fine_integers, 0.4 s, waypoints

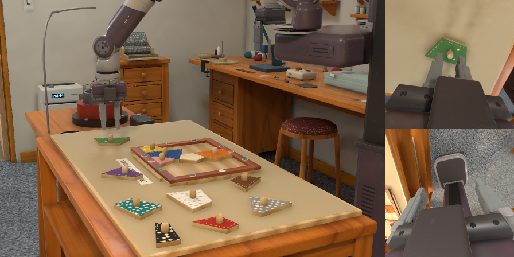R 349 -27 1103, 0 0 -100, 0 -100 0, 94. L 436 534 908, -1 -1 -100, 42 91 -1, 28. Base. Camera -833 1272 1281, 75 -61 -26, -63 -77 0
34913,-2664,110296,31402,1,-23,9400,43587,53365,90775,-6779,-30572,125,2772,0,0,0

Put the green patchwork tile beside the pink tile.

34900,-2661,110300,31409,0,-14,9400,43633,53445,87978,-6792,-30663,-43,2772,3,2,1
